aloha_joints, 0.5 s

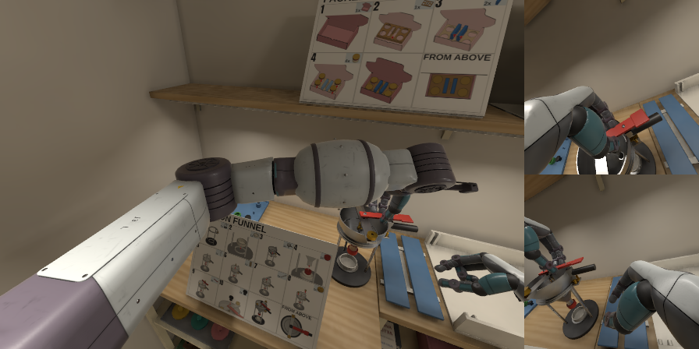R joints 58 100 -80 119 17 1 125, 518 -446 175, 27 71 -65, 93 -36 0, 10, tips 21 37 153, 23 80 154, 8 54 93. L joints 92 -2 -83 89 44 -94 84, 643 -303 268, 0 -1 -100, -100 4 0, 18, tips 21 -39 153, 30 -77 154, 6 -78 155. Torso joints 553. Base. Camera 139 9 695, 85 9 -52, 10 -99 0
[1.603, -0.027, -1.441, 1.560, 0.765, -1.644, 1.458, 0.15, 0.021, -0.039, 0.153, 0.030, -0.077, 0.154, 0.006, -0.078, 0.155, 1.005, 1.740, -1.400, 2.081, 0.293, 0.016, 2.178, 0.08, 0.021, 0.037, 0.153, 0.023, 0.080, 0.154, 0.008, 0.054, 0.093, 0.553, 0.000, 0.000, 0.000]

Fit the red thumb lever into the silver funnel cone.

[1.592, -0.027, -1.448, 1.559, 0.755, -1.637, 1.461, 0.02, 0.022, -0.049, 0.151, 0.030, -0.072, 0.153, 0.006, -0.075, 0.154, 1.005, 1.740, -1.400, 2.081, 0.293, 0.016, 2.178, 0.08, 0.021, 0.036, 0.153, 0.023, 0.080, 0.154, 0.008, 0.054, 0.093, 0.553, 0.000, 0.000, 0.000]
